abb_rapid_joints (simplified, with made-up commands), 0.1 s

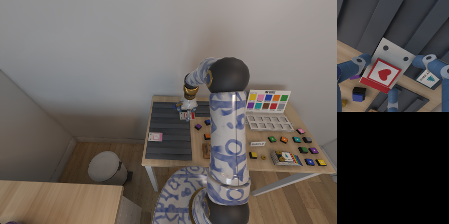R joints -4 38 3 98 -3 43 7, 546 55 67, 1 0 -100, 100 2 1, 68, tips 0 -45 147, 35 21 146, -35 21 147. Torso joints 545. Base. Camera 16 153 743, 62 1 -78, 2 -100 0
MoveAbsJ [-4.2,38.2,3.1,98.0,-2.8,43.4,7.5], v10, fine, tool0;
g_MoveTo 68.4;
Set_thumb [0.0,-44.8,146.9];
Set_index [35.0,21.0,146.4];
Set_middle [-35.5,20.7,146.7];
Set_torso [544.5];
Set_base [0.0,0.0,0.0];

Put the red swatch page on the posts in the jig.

MoveAbsJ [-1.2,32.3,3.0,107.0,-2.5,40.9,5.0], v400, fine, tool0;
g_MoveTo 52.9;
Set_thumb [0.0,-35.8,145.8];
Set_index [33.4,15.1,146.0];
Set_middle [-33.8,14.8,146.3];
Set_base [-0.2,-0.1,0.0];
